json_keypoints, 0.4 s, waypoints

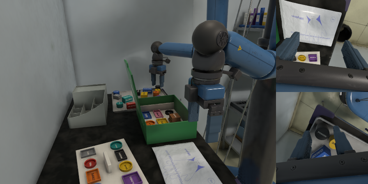R 300 -403 44, 0 0 -100, -64 77 0, 49. L 361 301 160, 2 1 -100, 0 100 1, 94. Base. Camera 581 717 432, -13 -93 -35, -99 16 -5
{"right": {"points": [300.3, -402.2, 164.0, 322.5, -429.2, 44.1, 278.4, -375.9, 43.9]}, "left": {"points": [358.8, 299.6, 280.3, 360.8, 357.7, 160.8, 360.7, 243.7, 159.8]}, "base": [0.0, 0.0, 0.000]}

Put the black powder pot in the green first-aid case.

{"right": {"points": [300.1, -401.5, 152.6, 322.5, -429.2, 32.8, 277.9, -375.3, 32.4]}, "left": {"points": [358.6, 299.8, 280.5, 360.5, 357.9, 161.0, 360.5, 243.9, 160.0]}, "base": [0.1, -0.1, 0.000]}
